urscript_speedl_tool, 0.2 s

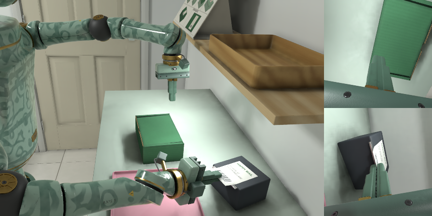R 161 482 586, 85 22 49, 20 -98 10, 0. L 49 391 900, 4 99 -12, -98 2 -20, 0. Base. Camera 1366, 1 43 90, 100 -3 0

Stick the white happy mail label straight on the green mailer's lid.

speedl(in_tool([0.000, 0.072, -0.004, 0.00, 0.00, 0.00]), a=5) # right
rq_move(255) # right
speedl(in_tool([0.000, 0.000, 0.000, 0.00, 0.00, 0.00]), a=5) # left
rq_move(255) # left
set_base([0.000, 0.000, 0.00])
